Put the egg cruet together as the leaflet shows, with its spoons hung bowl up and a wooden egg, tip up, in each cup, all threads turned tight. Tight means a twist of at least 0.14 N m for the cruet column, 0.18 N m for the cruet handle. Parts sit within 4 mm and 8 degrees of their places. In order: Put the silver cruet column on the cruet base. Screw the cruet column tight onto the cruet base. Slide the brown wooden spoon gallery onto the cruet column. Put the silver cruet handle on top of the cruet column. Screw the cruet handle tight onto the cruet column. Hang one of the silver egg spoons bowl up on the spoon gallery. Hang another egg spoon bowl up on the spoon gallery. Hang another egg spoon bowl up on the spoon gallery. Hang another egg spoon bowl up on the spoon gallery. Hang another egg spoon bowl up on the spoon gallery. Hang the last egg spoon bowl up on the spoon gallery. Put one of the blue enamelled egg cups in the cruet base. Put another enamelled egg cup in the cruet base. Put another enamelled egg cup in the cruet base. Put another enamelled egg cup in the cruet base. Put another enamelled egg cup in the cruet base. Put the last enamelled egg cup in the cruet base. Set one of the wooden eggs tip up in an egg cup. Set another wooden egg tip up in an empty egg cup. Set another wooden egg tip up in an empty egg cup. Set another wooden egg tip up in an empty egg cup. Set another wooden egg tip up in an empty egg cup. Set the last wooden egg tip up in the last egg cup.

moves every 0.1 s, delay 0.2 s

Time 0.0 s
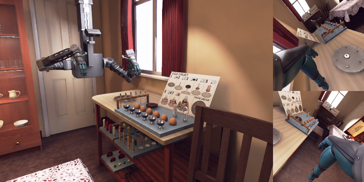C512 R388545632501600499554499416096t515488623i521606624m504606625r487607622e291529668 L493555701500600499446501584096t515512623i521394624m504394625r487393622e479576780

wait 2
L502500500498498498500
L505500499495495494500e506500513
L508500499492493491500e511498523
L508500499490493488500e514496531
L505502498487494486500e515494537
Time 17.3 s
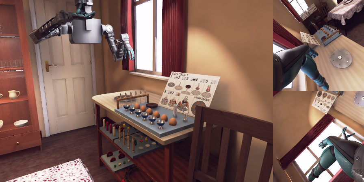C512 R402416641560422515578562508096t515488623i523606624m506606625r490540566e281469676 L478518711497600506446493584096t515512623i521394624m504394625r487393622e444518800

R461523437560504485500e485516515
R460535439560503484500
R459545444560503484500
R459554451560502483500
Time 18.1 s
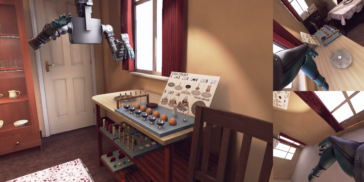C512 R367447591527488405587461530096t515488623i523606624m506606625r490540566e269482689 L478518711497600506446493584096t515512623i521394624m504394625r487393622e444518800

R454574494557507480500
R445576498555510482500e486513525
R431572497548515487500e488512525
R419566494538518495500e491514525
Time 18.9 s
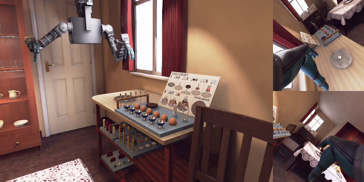C512 R313509588518586452552451430096t515488623i523606624m506606625r490540566e259491708 L478518711497600506446493584096t515512623i521394624m504394625r487393622e444518800

R399549518514519509500e500514522
R404546526513519507500e500512522
R412542532512518504500e500510522
R420538536511518501500e499508521
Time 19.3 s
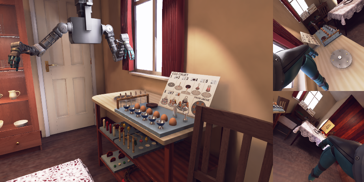C512 R270531595497596471534474410096t515488623i523606624m506606625r490540566e258497718 L478518711497600506446493584096t515512623i521394624m504394625r487393622e444518800

R428534538510517499500e498507520
R435529539508517499500e498506520
R443525539506516498500e499505519
R449522538505514498500e499503518
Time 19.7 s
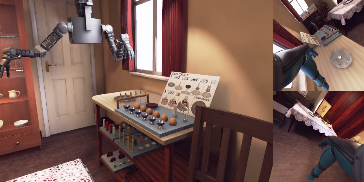C512 R238546612494599488510489401096t515488623i523606624m506606625r490540566e258500727 L478518711497600506446493584096t515512623i521394624m504394625r487393622e444518800

R456520536504513497500e499503516
R462516533504512498500e499502514
R468513530503510498500
R473510525502509498500
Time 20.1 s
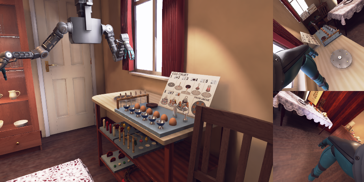C512 R218555628497600496489495401096t515488623i523606624m506606625r490540566e258502735 L478518711497600506446493584096t515512623i521394624m504394625r487393622e444518800

R478509522502507499500
R484506517502505499500
R490503510501503499500
R495502505500502500500
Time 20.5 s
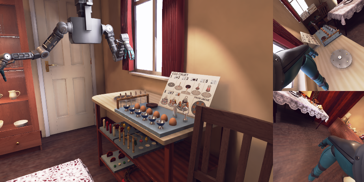C512 R208560639499600499477499403096t515488623i523606624m506606625r490540566e257502740 L478518711497600506446493584096t515512623i521394624m504394625r487393622e444518800

hold
hold
hold
hold
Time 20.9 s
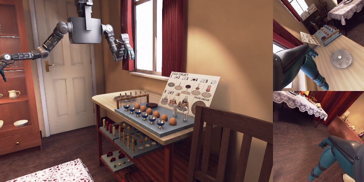C512 R206560641500600500475500403096t515488623i523606624m506606625r490540566e257502741 L478518711497600506446493584096t515512623i521394624m504394625r487393622e444518800

B503500500
B509500500
B517500500
B525500500
B533501501
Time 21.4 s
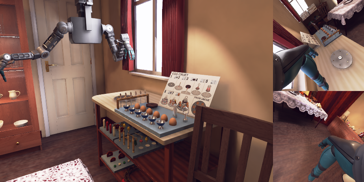C512 R207560640500600500475500403096t515488623i523606624m506606625r490540566e258502740 L479519710497600506446493584096t515512623i521394624m504394625r487393622e444518799

B540501501
B546500501
B552500500
B557500500
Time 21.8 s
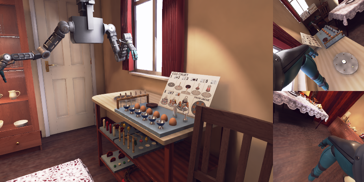C512 R216561627500600500475500403096t515488623i523606624m506606625r490540566e265502729 L487518697497600506446493584096t515512623i521394624m504394625r487393622e451518788

B562500501
B566501501
B570501501
B573500501
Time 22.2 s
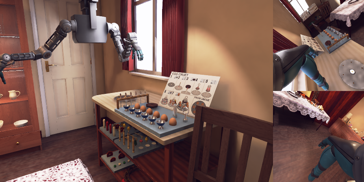C512 R228560606500600500475500403096t515488623i523606624m506606625r490540566e277502709 L500518677497600506446493584096t515512623i521394624m504394625r487393622e464518769

B574500501
B574500501
B574500501
B574500501
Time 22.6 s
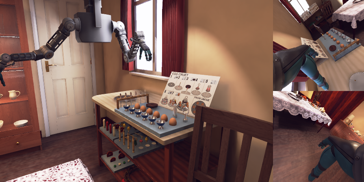C512 R243560583500600499476499403096t515488623i523606624m506606625r490540566e293502684 L515518654497600506446493584096t515512623i521394624m504394625r487393622e480518744

B572500501
B569500501
B566500500
B562500500
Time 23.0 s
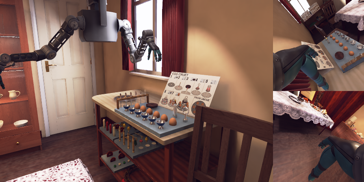C512 R262560553500600500476500403096t515488623i523606624m506606625r490540566e310502657 L534518626497600506446493584096t515512623i521394624m504394625r487393622e496518718

B557500501
B551500501
B545499501
B539499500
